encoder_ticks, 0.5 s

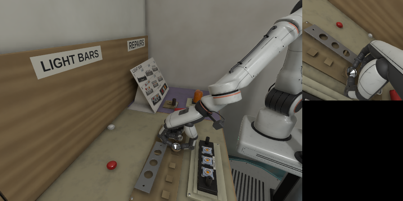R joints -59 7 121 -59 38 72, 403 427 29, -1 1 -100, 96 26 0, 17, tips 24 39 154, 24 93 156, 9 61 102, -14 57 91, -30 56 82. Torso joints 380. Base. Camera 239 851 471, 50 -74 -45, -83 -56 0
1377,2132,3427,1377,2480,2868,17,24,39,154,24,93,156,9,61,102,-14,57,91,-30,56,82,380,0,0,2048

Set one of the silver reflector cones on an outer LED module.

1377,2132,3427,1377,2479,2869,2,24,41,153,25,89,156,9,63,94,-14,58,84,-29,57,77,380,0,0,2048
